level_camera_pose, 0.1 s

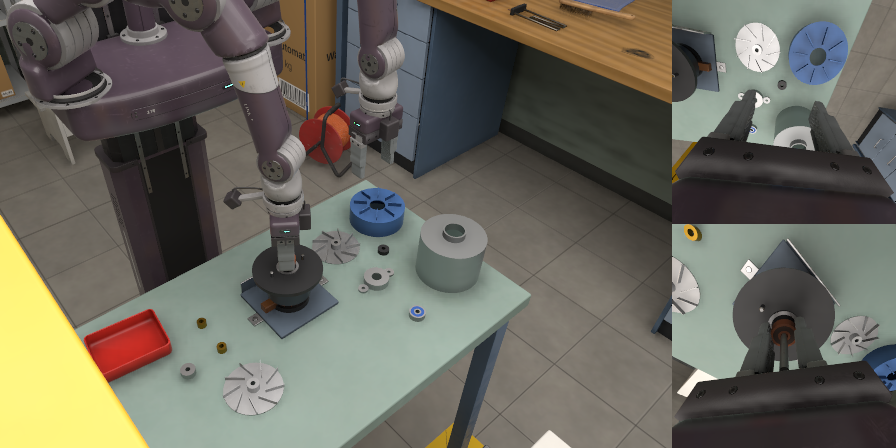R -80 766 779, 0 100 0, -10 -1 99, 29. L 84 675 954, 0 100 0, 77 0 64, 68. Base. Camera 886, 1 66 75, 100 -2 0
R480692445500600500490499599029 L521669489500600500577500564068 B500500500

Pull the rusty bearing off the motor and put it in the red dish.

R481690445499600501446499584000
